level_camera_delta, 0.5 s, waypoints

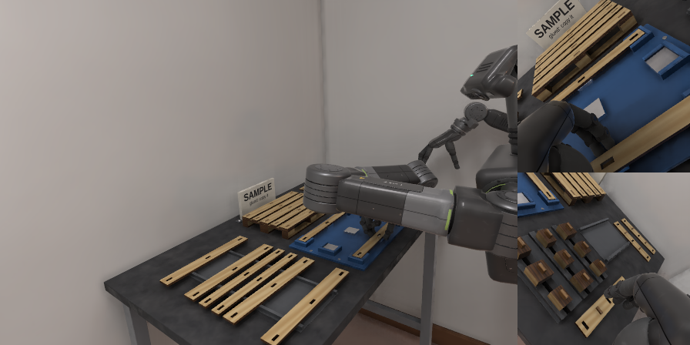R 648 374 1236, 0 100 0, -92 0 40, 96, tips 15 -12 123, 21 106 124, 4 106 125, -13 107 122, -28 104 102. L 320 477 926, -1 100 1, 76 2 -65, 25, tips 15 -26 124, 24 -66 125, 6 -67 125, -10 -43 56, -22 -42 51. Base. Camera 502, -2 27 96, 100 8 0

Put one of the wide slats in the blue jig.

R500500500500500500500t500500500 L500500500500500500515t500507500i500492500m500492500r500501506l501501506 B500500500
